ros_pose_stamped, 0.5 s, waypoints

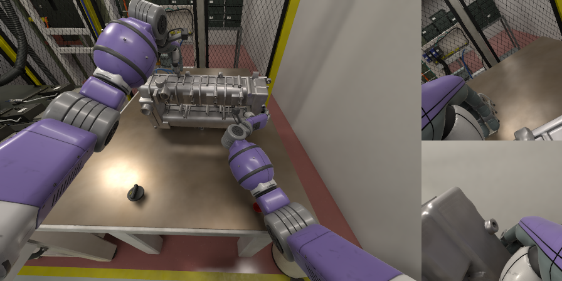R 682 -159 1045, 99 0 -13, 0 -100 -1, 60, tips 15 9 124, 21 84 125, 4 84 125, -13 85 122. L 724 161 1189, 20 -5 -98, -98 -6 -20, 27, tips 15 -25 124, 21 -67 126, 4 -67 126, -12 -67 121. Base. Head 3 45. Camera 127 4 1395, 71 4 -70, 5 -100 0
right_pose: {position: {x: 0.6819, y: -0.1594, z: 1.0454}, orientation: {x: -0.753, y: 0.003, z: -0.658, w: 0.003}}
right_gripper: {position: 0.0599}
right_thumb: {thumb_x: 0.0146, thumb_y: 0.0094, thumb_z: 0.1243}
right_index: {index_x: 0.0213, index_y: 0.0841, index_z: 0.1252}
right_middle: {middle_x: 0.0038, middle_y: 0.0844, middle_z: 0.1254}
right_ring: {ring_x: -0.0130, ring_y: 0.0851, ring_z: 0.1216}
left_pose: {position: {x: 0.7239, y: 0.1605, z: 1.1892}, orientation: {x: -0.722, y: 0.683, z: -0.092, w: 0.051}}
left_gripper: {position: 0.0269}
left_thumb: {thumb_x: 0.0152, thumb_y: -0.0253, thumb_z: 0.1242}
left_index: {index_x: 0.0210, index_y: -0.0671, index_z: 0.1257}
left_middle: {middle_x: 0.0037, middle_y: -0.0672, middle_z: 0.1256}
left_ring: {ring_x: -0.0120, ring_y: -0.0674, ring_z: 0.1214}
base: {forward: 0.0000, left: 0.0000, turn_left: 0.000}
head: {pan: 0.050, tilt: 0.780}

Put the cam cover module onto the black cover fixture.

right_pose: {position: {x: 0.6969, y: -0.1596, z: 1.0425}, orientation: {x: -0.755, y: 0.003, z: -0.656, w: 0.003}}
right_gripper: {position: 0.0601}
right_thumb: {thumb_x: 0.0147, thumb_y: 0.0092, thumb_z: 0.1243}
right_index: {index_x: 0.0212, index_y: 0.0843, index_z: 0.1252}
right_middle: {middle_x: 0.0039, middle_y: 0.0850, middle_z: 0.1254}
right_ring: {ring_x: -0.0129, ring_y: 0.0852, ring_z: 0.1216}
left_pose: {position: {x: 0.7254, y: 0.1616, z: 1.1787}, orientation: {x: -0.723, y: 0.684, z: -0.089, w: 0.051}}
left_gripper: {position: 0.0292}
left_thumb: {thumb_x: 0.0143, thumb_y: -0.0235, thumb_z: 0.1244}
left_ring: {ring_x: -0.0120, ring_y: -0.0676, ring_z: 0.1215}
base: {forward: 0.0001, left: 0.0000, turn_left: 0.000}
